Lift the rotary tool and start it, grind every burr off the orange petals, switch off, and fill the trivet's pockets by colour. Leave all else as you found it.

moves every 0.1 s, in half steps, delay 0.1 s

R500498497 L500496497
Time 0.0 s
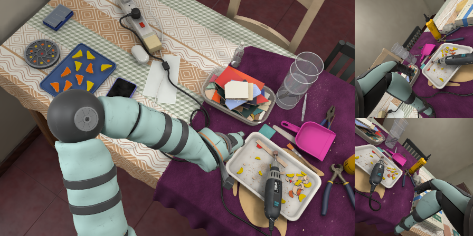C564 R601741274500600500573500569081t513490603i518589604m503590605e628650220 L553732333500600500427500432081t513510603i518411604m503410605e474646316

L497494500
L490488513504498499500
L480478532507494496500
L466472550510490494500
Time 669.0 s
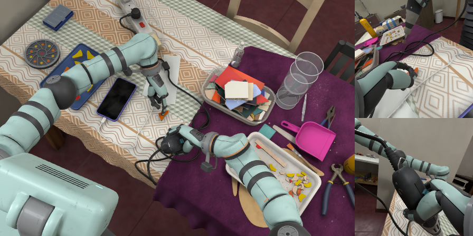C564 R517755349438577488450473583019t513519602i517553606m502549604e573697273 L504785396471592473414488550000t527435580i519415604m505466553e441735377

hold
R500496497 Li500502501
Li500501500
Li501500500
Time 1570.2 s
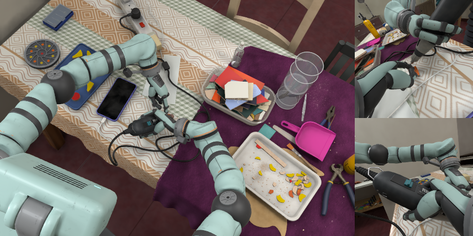C564 R496770368414544474463482591014t508514606i521547604m504534591e551723296 L505786396474592471413491548000t528435580i524408602m504466554e441730378

hold
R502496499499496498500
hold
hold
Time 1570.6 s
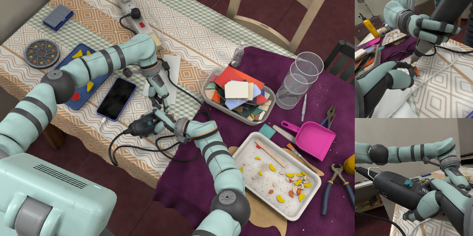C564 R496770368414544472462483591014t508514606i521547604m504534591e550723296 L505786396474592471413491548000t528435580i524408602m504466554e441730378

hold
hold
R502494499503498500500
hold
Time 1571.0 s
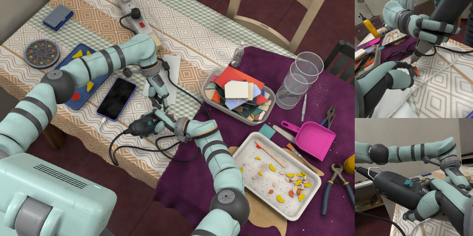C564 R496770368415544472462483591014t508514606i521547604m504534591e550723296 L505786396474592471413491548000t528435580i524408602m504466554e441730378

R502496499500498500500
hold
R500496497500498500500 Li494510503
hold
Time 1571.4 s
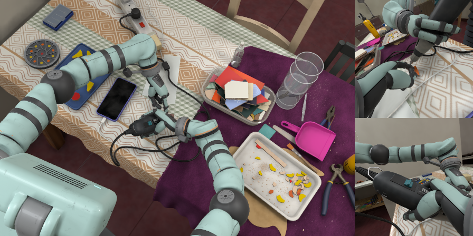C564 R496770368415544472461482590014t508514606i521547604m504534591e550723297 L505786396474592471413491548000t528435580i524408602m504466554e441730378

R500496497500498500500
R502496499
R502496499502498499500
R502496499502496499500
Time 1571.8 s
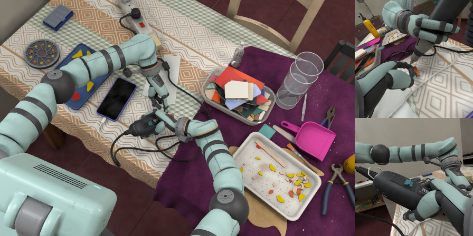C564 R496770368415544471460482590014t508514606i521547604m504534591e550723297 L505786396474592471413491548000t528435580i524408602m504466554e441730378

hold
hold
R500496497
R500496497500498500500
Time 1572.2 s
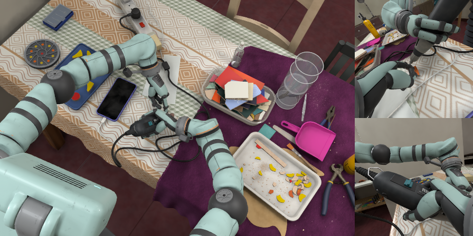C564 R496770368415544470459482590014t508514606i521547604m504534591e549723297 L505786396474592471413491548000t528435580i524408602m504466554e441730378

R502496499
R502496499500498500500
hold
R500496497500498500500
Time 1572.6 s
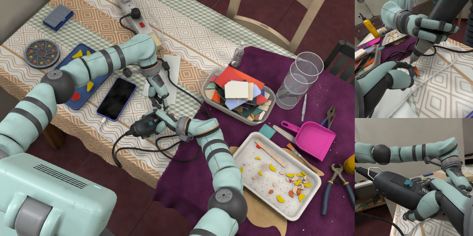C564 R497770368416544469458482589014t508514606i521547604m504534591e549723297 L505786396474592471413491548000t528435580i524408602m504466554e441730378

hold
R502496499500498500500
R503496497
R503496497500498500500
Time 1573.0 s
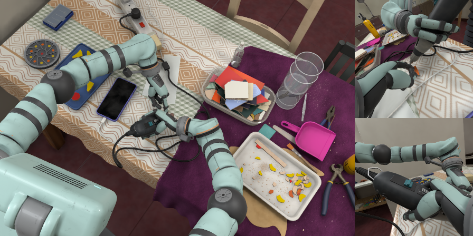C564 R497770368416544468458482589014t508514606i521547604m504534591e548723297 L505786396474592471413491548000t528435580i524408602m504466554e441730378

hold
R502498499500498500500
hold
R500496497502498499500
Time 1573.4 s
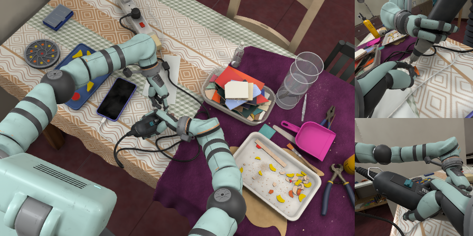C564 R497770367416544468457482588014t508514606i521547604m504534591e548724298 L505786396474592471413491548000t528435580i524408602m504466554e441730378

hold
R502496499500498500500
R502496499
R502496499500498500500
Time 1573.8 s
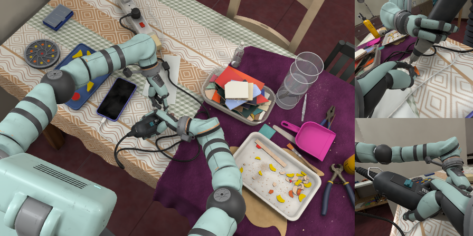C564 R497770367416544467456482588014t508514606i521547604m504534591e548724298 L505786396474592471413491548000t528435580i524408602m504466554e441730378

R500496497
hold
R500496497500498500500
hold
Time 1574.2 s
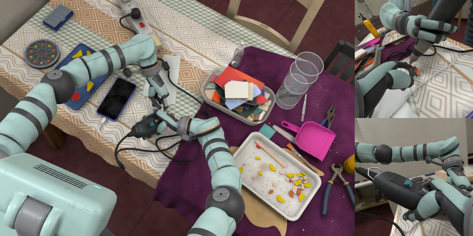C564 R497770367416544467456482588014t508514606i521547604m504534591e547724298 L505786396474592471413491548000t528435580i524408602m504466554e441730378

hold
R502496499502498499500
hold
hold
